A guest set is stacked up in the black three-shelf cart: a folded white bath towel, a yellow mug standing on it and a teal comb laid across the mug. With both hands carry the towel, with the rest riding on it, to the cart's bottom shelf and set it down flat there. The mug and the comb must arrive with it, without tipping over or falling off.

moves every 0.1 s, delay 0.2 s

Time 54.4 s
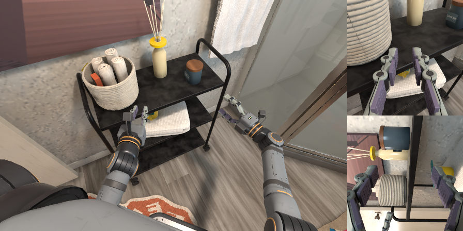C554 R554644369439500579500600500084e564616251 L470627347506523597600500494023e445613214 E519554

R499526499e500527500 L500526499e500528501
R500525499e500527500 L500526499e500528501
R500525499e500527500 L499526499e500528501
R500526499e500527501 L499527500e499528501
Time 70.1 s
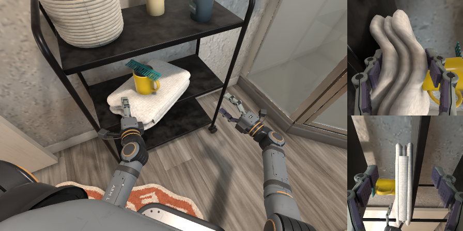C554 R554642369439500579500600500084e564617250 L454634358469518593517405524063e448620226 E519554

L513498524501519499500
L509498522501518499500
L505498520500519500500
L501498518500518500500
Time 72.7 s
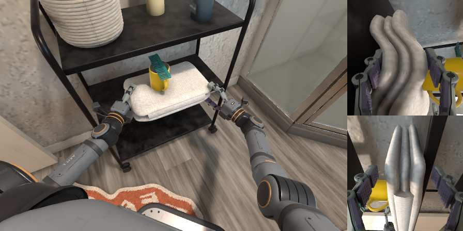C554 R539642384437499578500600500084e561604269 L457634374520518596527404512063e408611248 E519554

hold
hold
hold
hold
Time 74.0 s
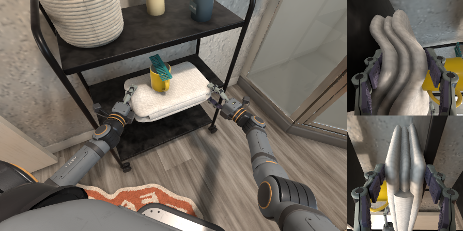C554 R541641383437501577501600500063e561605268 L459634372519518596527404513063e410612247 E519554

R508487475501493501500 L511492454503494495500
R502489471501492501500 L505493449503493495500
R497491469501492501500 L500495447504493495500
R493494467501493501500 L496497446504494495500
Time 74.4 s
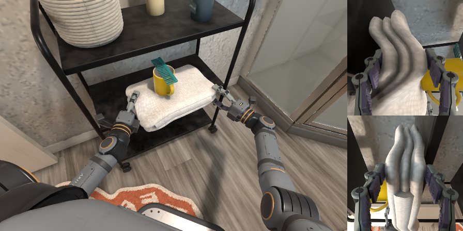C554 R544638377431501573501600500063e563609263 L463632361513515598522403512063e418615235 E519554

R490496465500494502500 L494500446504494495500
R490497463500495502500 L493501448503496496500
R491497462 L493502451503497496500
R494498459 L494503455503500496500
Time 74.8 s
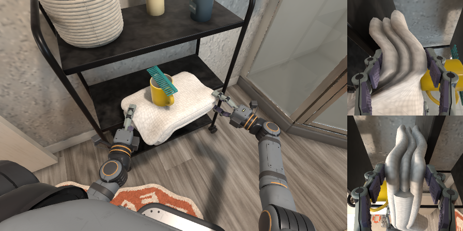C554 R542637367426501567501600500063e562615255 L462632344506511599516402510063e427610216 E519554

R499498456501501501500 L496503458503502495500
R507498453501505501500 L501503465503505495500
R514498453501508502500 L507502473503508495500
R519498458501510502500 L511502483503510496500
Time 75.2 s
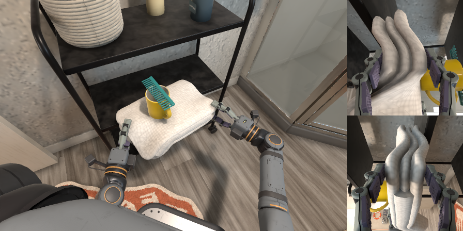C554 R540637354425502566502600499063e558621242 L460633330506508599511401508063e431601202 E519554

R521498465501510502500 L513502491503510497500
R519498474501509501500 L513501498502509497500
R516498481501507501500 L511500501502507497500
R511497488 L507499501502505498500
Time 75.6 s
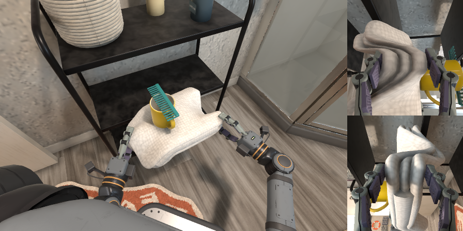C554 R546637340433501574501600500063e558625224 L464635325516506598508400504063e429597199 E519554

hold
hold
hold
hold
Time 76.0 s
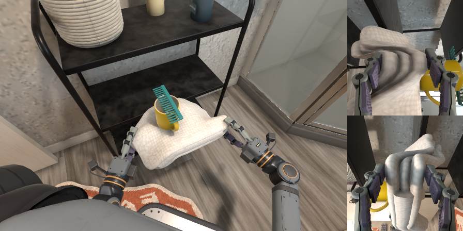C554 R549637336437501577502600500063e559625217 L466635325521505598507400503063e428598201 E519554

R501500500 L499499500
R501503500e501505501 L499502500e497505501
R501509500e501511501 L499508500e497511501
R501516500e501519501 L499515499e497518501
R501522500e501524501 L499522499e498524501
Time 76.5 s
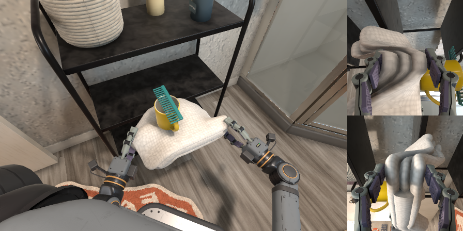C554 R549637336437501577501600500063e559624217 L466635325522505598507400503063e428597201 E519554

R501528500e501527502 L499528499e499528502
R501531500e501528502 L499530500e499530502
R501531499e501528501 L499530500e498530502
R501529499e501528501 L499528499e498529502
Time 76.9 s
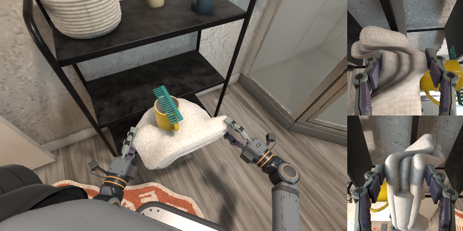C554 R549638337436501577501600500063e559623217 L466636325521505598507400503063e428597201 E519554

R500527499e501528501 L499526499e498528501
R500526500e501528501 L499526499e498528501
R500525500e501528501 L499525500e497527501
R501525500e501527500 L499525500e497527501
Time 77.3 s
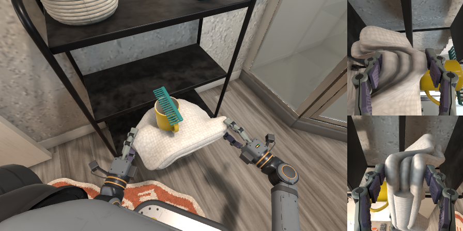C554 R549639336437501577501600500063e559623217 L466637325522505598507400503063e428597201 E519554

R501524499e501527500 L499523500e497526501
R501525499e501527500 L499524499e498526501
R501525499e501527500 L499525499e498527501
R501526499e501527501 L499525499e498527501
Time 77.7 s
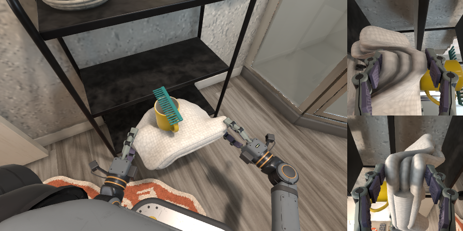C554 R549638337437501577501600500063e559624217 L466637325522505598507400503063e428597201 E519554

R501525500e501527501 L499525500e498527501
R501524500e501527500 L499524500e498526501
R501524500e501527500 L499524500e498526501
R501524499e501527500 L499524499e498526500
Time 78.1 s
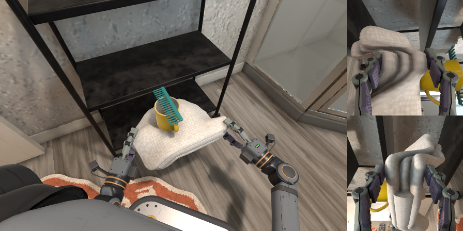C554 R549639337436501577501600500063e559624217 L466637325522505598507400503063e428597201 E519554

R501525499e501527500 L499524499e498526500
R500524499e501527500 L499523499e497526500
R500521500e501527500 L499520500e496525500
R500515500e501523499 L499514500e496521499
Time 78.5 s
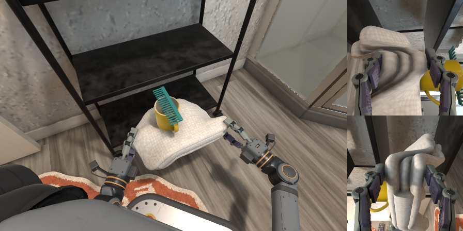C554 R549638337436501577501600500063e559624217 L466637325522505598507400503063e428597201 E519554

R501508500e501515499 L499507500
hold
L499499500
hold
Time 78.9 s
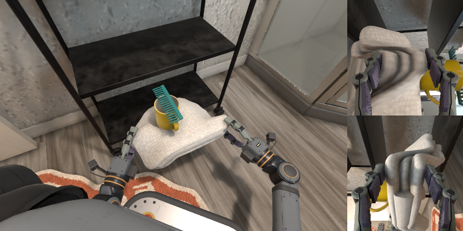C554 R549637337436501577501600500063e559624217 L466635325521505598507400503063e428597201 E519554

hold
R497499503500498502500 L496498499501499499500
R494501508500497502500 L493499499501497500500
R488504516500494502500 L489501500500494500500
R485507523500492502500 L487504502500492501500
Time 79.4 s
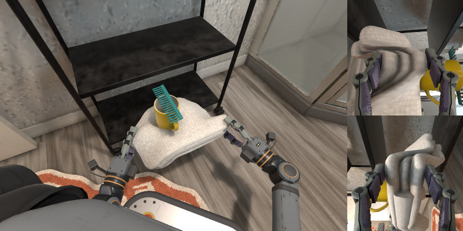C554 R549637337436500577501600500063e559625217 L466635325521505598507400504063e428598201 E519554

R483510532500491501500 L487507508500491501500
R483511539500491501500 L488507515500491502500
R487507545500493501500 L491503525499493503500
R493503547 L496498534499495503500
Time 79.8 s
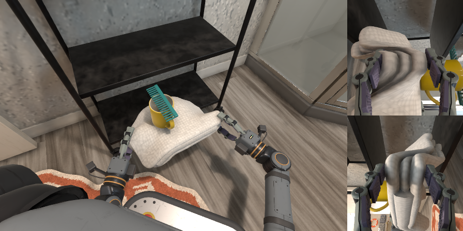C554 R544640345429500571500600500063e558624227 L463637326513507599509401506063e430598200 E519554

R500499546 L500494542499498503500
R505498543500502500500 L503493547499501503500
R508497540500504500500 L505492550499503503500
R510498537500506500500 L505491552499505503500
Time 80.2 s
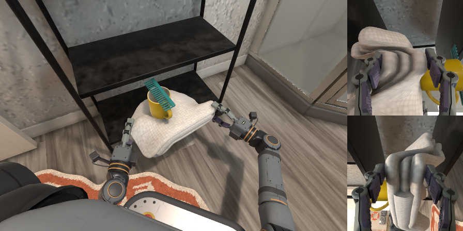C554 R541642360426499567499600501063e560619246 L461638337507510599514401509063e430605207 E519554

R509498535499507501500 L505490553499506503500
R507498533499508501500 L502491553499507503500
R503498531499508501500 L498491552499507504500
R497498529500508501500 L494492549499507504500
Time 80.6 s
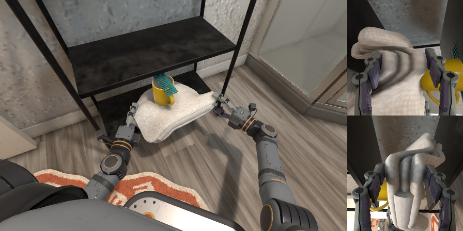C554 R544642372430500571500600501063e563613258 L463636354512514598518402511063e423613223 E519554

R491498525500506501500 L489493542499506504500
R487498521500505501500 L485493534500505503500
R485497516500504501500 L483494525500503503500
R485497511 L484494517
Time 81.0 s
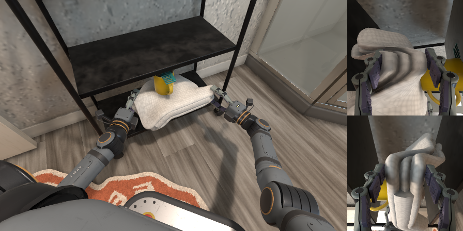C554 R543642381435500576500600500063e563607265 L461635369519517597524404512063e414614241 E519554

R490497506 L489495509
L494496504
hold
hold
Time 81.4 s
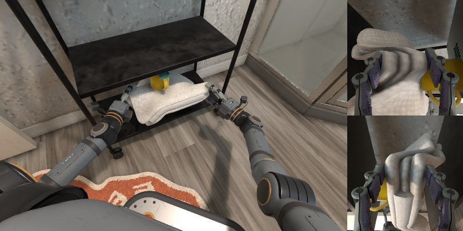C554 R538642385437500578500600500063e561603270 L456634375521518596526404513063e407610249 E519554

hold
R501498499
R501501499e501503501 L500501499e502505500
R501508499e500510501 L500508499e502512500
R501517499e501518501 L500517499e502521499
R501526500e503519505 L501526500e504528499
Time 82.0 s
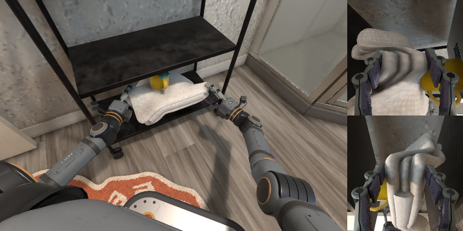C554 R538642385437500578500600500063e561603270 L456634375521519596526404513063e406610250 E519554

R501531500e504518509 L501531500e506532498
R501531500e504519509 L501531500e506533499
R501530499e501525503 L500529499e502530499
R501526500e501526502 L500526499e502529499
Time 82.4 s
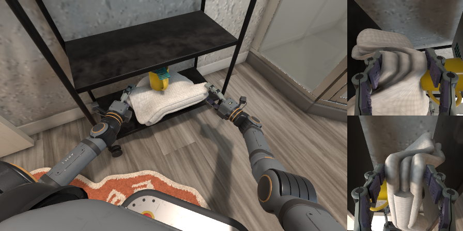C554 R538643385437499578499600501063e561601272 L456635375521518596527404512063e407610249 E519554

R501527499e500527501 L500526499501500500500e501529500
R501525499e500528500 L500525500e501529500
R501525499e500529498 L500525500e501528500
R501523499e499531497 L500524499e500527500
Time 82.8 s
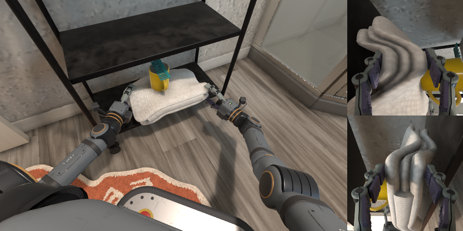C554 R538644385437500578500600500063e562600273 L456636375521518596527404512063e408611249 E519554

R501520499e497535493 L500520499e497525501
R501513499e497531491 L500513499e496519501
Re498520494
hold
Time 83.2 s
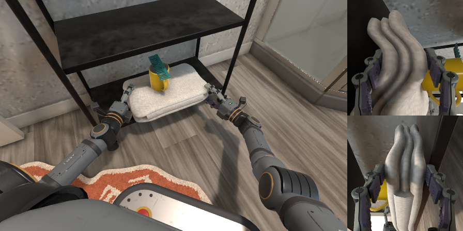C554 R538643385437500578500600500063e561601272 L456635375521518596527404512063e408611249 E519554

hold
hold
R501498499500501501513
R501496499
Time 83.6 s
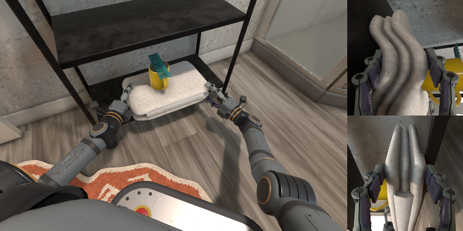C554 R538642385437500578500600500063e561603271 L456634375521518596527404512063e407610250 E519554

R501495499
R501496498500500500521 L501498501
R506497497 L502498505501498499500
R515497495 L504498511501495499500
